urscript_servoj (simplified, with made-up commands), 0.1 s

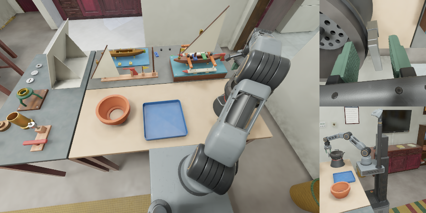R joints 34 44 64 0 72 46, 538 -329 227, 0 0 -100, 98 18 0, 45. Torso joints 483. Base. Head -5 57. Camera 10 151 739, 54 -4 -84, -8 -100 -1
servoj([0.5924, 0.7752, 1.1092, -0.0045, 1.2531, 0.7996])
rq_move(133)
set_torso([0.483])
set_base([0.000, 0.000, 0.0000])
set_head([-0.0843, 0.9962])

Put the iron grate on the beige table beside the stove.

servoj([0.6192, 0.6937, 1.1723, -0.0041, 1.2725, 0.7724])
set_base([0.000, 0.000, 0.0005])
